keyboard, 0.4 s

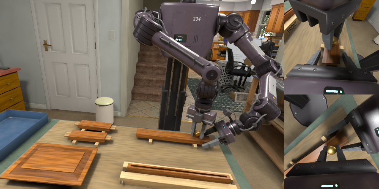R 270 429 652, 0 100 0, 78 0 -62, 29. L 301 461 650, -81 58 10, 12 0 99, 72. Base. Camera 495, 2 36 93, 100 -5 0

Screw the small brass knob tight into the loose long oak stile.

R> x29 L> a1 r1
